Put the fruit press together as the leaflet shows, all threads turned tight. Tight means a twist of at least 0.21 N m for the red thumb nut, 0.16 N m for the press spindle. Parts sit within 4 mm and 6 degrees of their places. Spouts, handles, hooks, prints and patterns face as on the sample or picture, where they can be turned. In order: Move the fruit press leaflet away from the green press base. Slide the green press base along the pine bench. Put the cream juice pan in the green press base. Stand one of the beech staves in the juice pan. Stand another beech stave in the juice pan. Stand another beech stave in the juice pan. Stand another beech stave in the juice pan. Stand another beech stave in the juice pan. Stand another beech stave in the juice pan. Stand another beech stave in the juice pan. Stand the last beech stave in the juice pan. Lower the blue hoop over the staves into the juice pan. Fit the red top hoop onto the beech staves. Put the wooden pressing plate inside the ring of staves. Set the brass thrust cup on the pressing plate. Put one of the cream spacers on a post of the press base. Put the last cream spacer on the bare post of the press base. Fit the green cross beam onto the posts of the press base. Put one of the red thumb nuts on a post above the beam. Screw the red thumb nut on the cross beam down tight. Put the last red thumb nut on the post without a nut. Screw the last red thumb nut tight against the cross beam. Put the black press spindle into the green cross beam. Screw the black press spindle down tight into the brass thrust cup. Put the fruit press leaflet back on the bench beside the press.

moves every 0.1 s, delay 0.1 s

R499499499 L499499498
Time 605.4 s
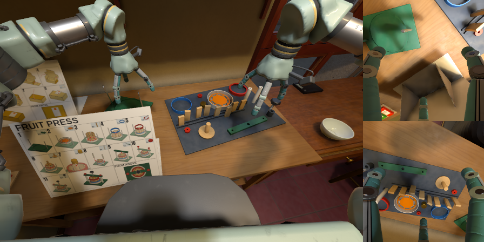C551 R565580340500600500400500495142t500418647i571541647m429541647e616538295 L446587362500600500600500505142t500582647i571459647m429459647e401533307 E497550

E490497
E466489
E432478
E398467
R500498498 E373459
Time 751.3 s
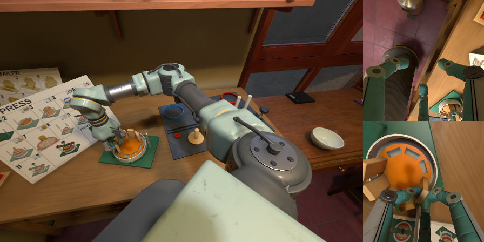C547 R425626329502600498419501441005t500486645i505507643m495508642e491560352 L364593244500600500414500551060t500538647i533481647m467481646e369547175 E451546

hold
hold
R502499500
R503499501
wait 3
Rt500523486i477483480m522483481
R502499500500500500500t500508496i491494494m508494495
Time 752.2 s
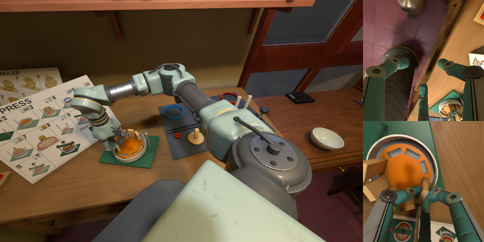C547 R425626330502600498419501441005t500486645i505507643m495508642e491561353 L364593244500600500414500551060t500538647i533481647m467481646e369547175 E451546

Rt500499500i501500500m499500500
Rt500498500i502501500m498501500
Rt500497500i502501500m498502500
R501498500t500497500i503502500m497502500
R500492499t500486500i514506502m486506502
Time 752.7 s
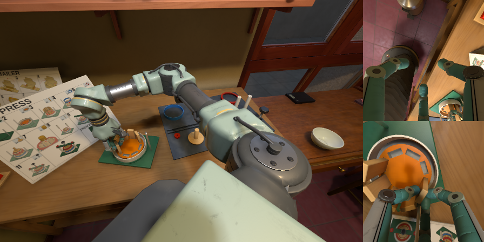C547 R426626330502600498419501441011t500483645i507509643m493509643e491560353 L364593244500600500414500551060t500538647i533481647m467481646e368547175 E451546

R500483499t500480501i522509503m479509503
R503469500500499500500t500484501i520508503m480508503
R509460503500498500500i513505501m486505502
R520459512500494501500i507503500
R532466522500489501500
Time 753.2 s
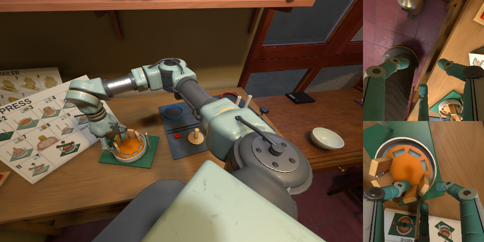C547 R426618330502600498419501441053t500464647i529517646m472518646e492555353 L364593244500600500414500551060t500538647i533481647m467481646e369547175 E451546

R545477534500484501500
R554485544500480500500
R560491550500478500500m499500500
R562493551500477500500
R565495549500476500500
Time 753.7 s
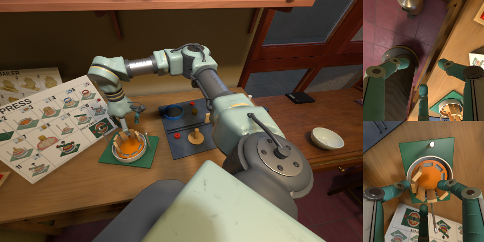C547 R443608344501600499435500424058t500463647i532519646m469519646e512547359 L364593244500600500414500551060t500538647i533481647m467481646e368547175 E451546

R567495545500476501500
R570496541500476501500
R573497536500475501500
R575499531500475500500
R577500526501475500500
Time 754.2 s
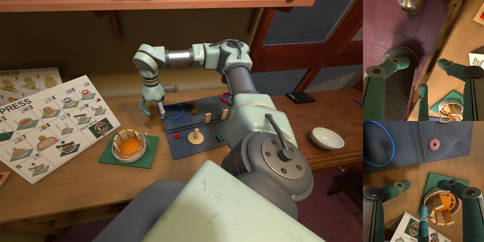C547 R471607363500600499465499406058t500463647i532519646m468519646e542546360 L364593244500600500414500551060t500538647i533481647m467481646e368547174 E451546

R578501522501476500500
R579501518501476500500
R580502516500476500500
R579502514500476500500
R575502513500477500500
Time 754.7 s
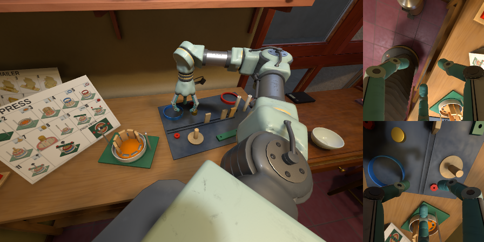C547 R504608373500600499499499400058t500463647i532519646m468519646e571550351 L364593244500600500414500551060t500538647i533481647m467481646e368547175 E451546

R569502512501479500500
R555511511501482499500
R541522509501487499500
R523527506500492499500
R511524503
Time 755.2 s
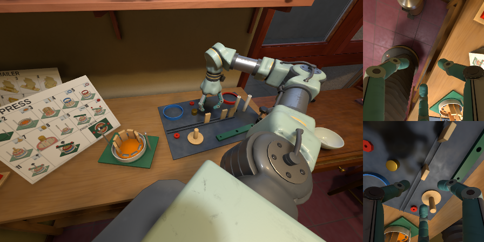C547 R531612379500600500528500404058t500463647i532519646m468519646e589556339 L364593244500600500414500551060t500538647i533481647m467481646e367547175 E451546

R503515501
R500506499
hold
hold
hold
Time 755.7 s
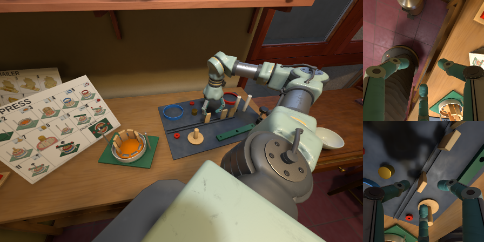C547 R534619380500600499531499405058t500463647i532519646m468519646e590557338 L364593244500600500414500551060t500538647i533481647m467481646e368547175 E451546

hold
hold
R499498498
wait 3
R499503498501499500500t500504500i497498500m503498500
R499508498t500512500i490494500m510494500
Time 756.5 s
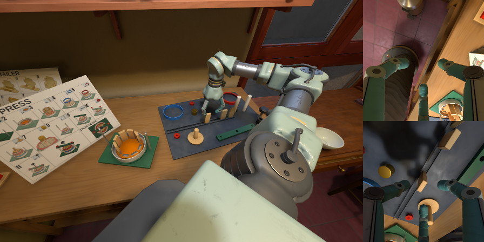C547 R533619380500600499531499405058t500463647i532519646m468519646e590557338 L364593244500600500414500551060t500538647i533481647m467481646e368547175 E451546

R499516497t500512500
R499520498t500512500i490494500m510494500
R500520498t500512500i490494500m510494500
R500517499t500512500i490494500m510494500
Rt500508500i490494500m510494500
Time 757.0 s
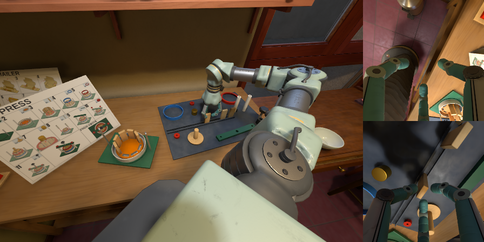C547 R533626379500600500532500405025t500481647i519511647m481511647e590557338 L364593244500600500414500551060t500538647i533481647m467481646e368547175 E451546

R500504499t500506500i496497500m505497500
Rt500507496i494496496m507495496
Rt500520488i480487485m521486484
Rt500530479i469480472m531479471
Rt500532477i471479472m529478471
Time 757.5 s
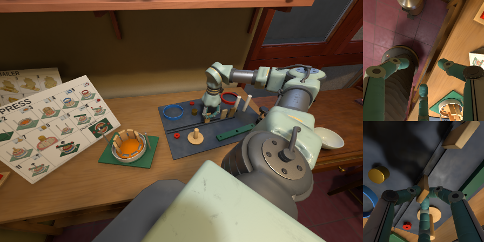C547 R533628379500600500532500405007t500486646i506508643m494508643e590557338 L364593244500600500414500551060t500538647i533481647m467481646e368547175 E451546

Rt500532476i476479476m525478474
Ri474480473m528479472
Rt500531478
hold
Ri474479473
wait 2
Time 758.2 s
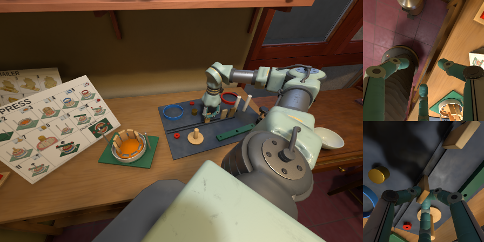C547 R533628379500600500532500405005t500487645i505508642m495508643e590557338 L364593244500600500414500551060t500538647i533481647m467481646e368547175 E451546

R501491498
R500483498
R495472496500498501500
R486466493500495501500
R470467491500489502500
R455472490500484503500
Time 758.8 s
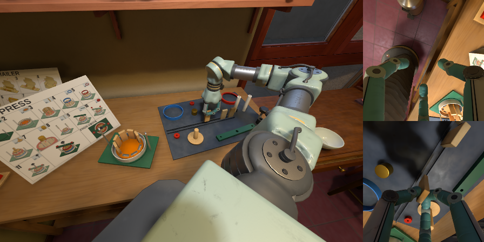C547 R531621379499600500533500406005t500488645i505509642m495508643e590557338 L364593244500600500414500551060t500538647i533481647m467481646e368547175 E451546

R440477490500480504500
R431479489499477505500e457483530 Le501500502
R427479487500475506500e451480530
R427479483500474506500
R429480477501474506500
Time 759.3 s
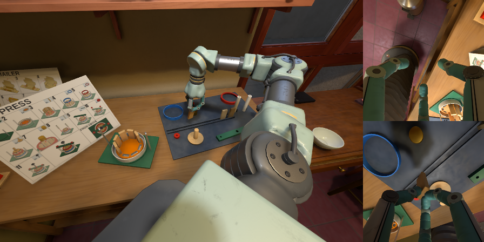C547 R507612375494600499559502419005t500488645i505508642m495508643e576551348 L364593244500600500414500551060t500538647i533481647m467481646e368547175 E451546

R430482469501473507500
R433485461502473507500
R437487455502473507500
R441488449503473507500e454486512
R445489445503474507500
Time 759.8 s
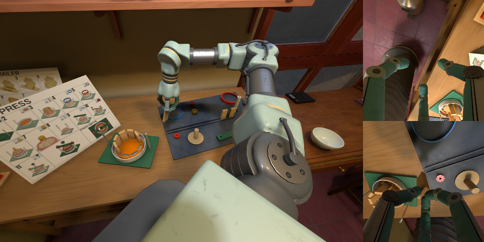C547 R478605362486599497585510448005t500488645i505508642m495508643e557545357 L364593244500600500414500551060t500538647i533481647m467481646e368547175 E451546

R449492445503475507500
R454498449503477507500
R462510458502481506500
R471522469502486505500
R483535482501492503500
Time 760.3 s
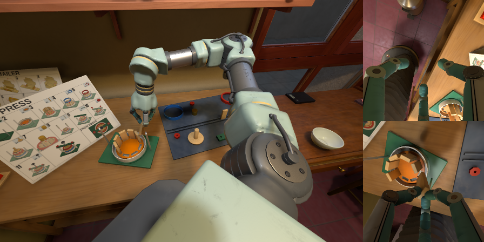C547 R456603341478598495596520481005t500488645i505508642m495508643e538541360 L364593244500600500414500551060t500538647i533481647m467481646e368547175 E451546

R492542492
R498538498500498501500
R500529500
R501515500
hold
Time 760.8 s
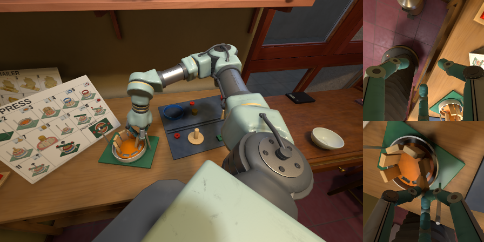C547 R451618336476597494597523489005t500488645i505508642m495508643e532549361 L364593244500600500414500551060t500538647i533481647m467481646e368547175 E451546

hold
R501499499
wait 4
R502499500
hold
hold
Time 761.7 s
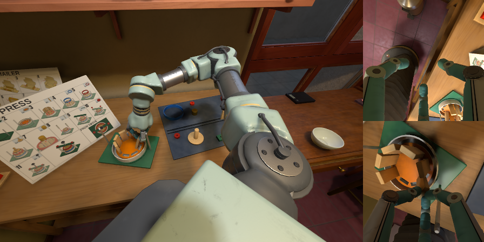C547 R452620336476597494597523489005t500488645i505508642m495508643e532550361 L364593244500600500414500551060t500538647i533481647m467481646e368547175 E451546

R501499499
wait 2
R500498499500500498500
R500496499500500495500
R500494499500500493500
R501493499500499492500
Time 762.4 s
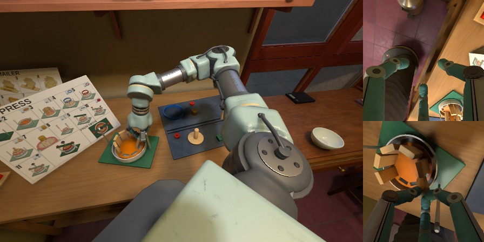C547 R452620336479598494597520489005t500488645i505508642m495508643e531550361 L364593244500600500414500551060t500538647i533481647m467481646e368547175 E451546

R500495499501499493500
R501499499
R501503500501500497500
R502504501
R501504501501500497500
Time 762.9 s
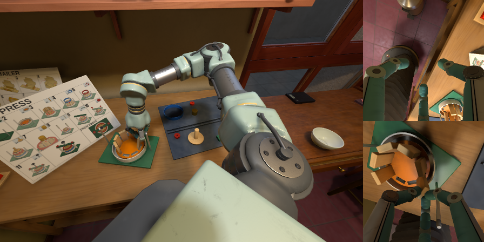C547 R452620336487599494599512490005t500488645i505508642m495508643e526547361 L364593244500600500414500551060t500538647i533481647m467481646e368547175 E451546

R499503500501500494500
R496502499502500491500
R494501498502500490500
R493502498503500490500
R493503498503500491500
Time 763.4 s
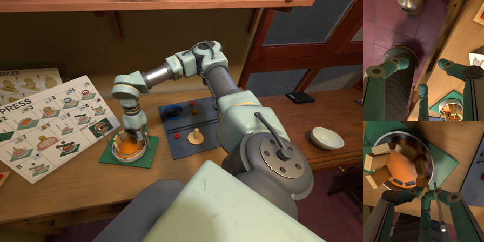C547 R451621337497600497599503490005t500488645i504508642m495508643e519546361 L364593244500600500414500551060t500538647i533481647m467481646e368547175 E451546

R494504498503500491500
R495505498502500492500
R502499501500500501500
hold
hold
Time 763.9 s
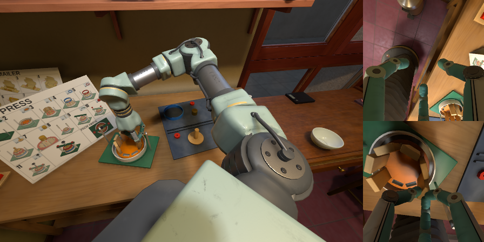C547 R449621336505600499599495490005t500488645i504508642m495508643e509544359 L364593244500600500414500551060t500538647i533481647m467481646e369547175 E451546

hold
hold
hold
R501497499
R501494499
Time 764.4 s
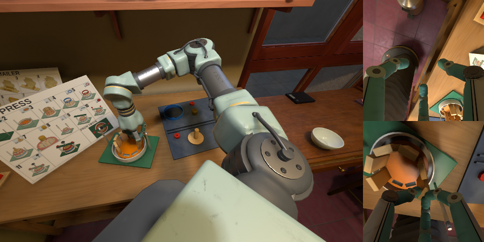C547 R449620336503600499599497490005t500488645i504508642m495508643e513544359 L364593244500600500414500551060t500538647i533481647m467481646e368547175 E451546

R501491499
R501491500
R501493500
hold
hold
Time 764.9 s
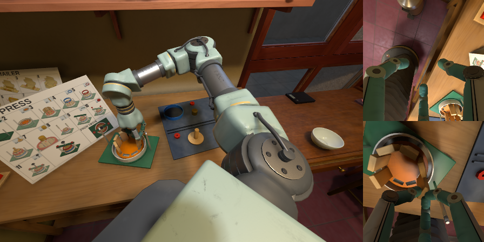C547 R449618336502600499599497490005t500488645i504508642m495508643e513543359 L364593244500600500414500551060t500538647i533481647m467481646e368547175 E451546

hold
R501499499
R503499498502500503500
R505499496504499505500
R507499495506499507500
R507499494507499508500
R506500495506500508500
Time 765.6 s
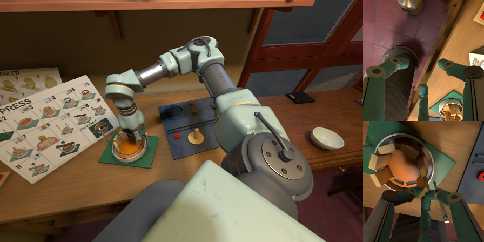C547 R450618335498600502600502491005t500488645i504508642m495508643e515543359 L364593244500600500414500551060t500538647i533481647m467481646e368547175 E451546

R505501495505499507500
R503503497
R502505498
R501505498500500499500
R501504497499500497500
